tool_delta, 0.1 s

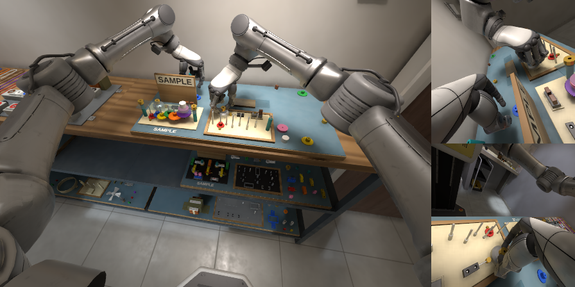R 27 389 523, 1 100 0, -85 1 -52, 4, tips 17 36 123, 19 66 123, 7 47 77, -11 43 69. L -87 365 657, 0 100 0, -100 0 -10, 12, tips 15 -31 134, 16 -71 135, 7 -47 80, -11 -43 71. Base. Camera 1298, 0 74 68, 100 0 0

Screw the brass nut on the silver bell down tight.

R502500499500501557496t501510497i501492497m500500497r500500497 L501499500500500500501t500500500i500500500m500500500r500500500 B500500500
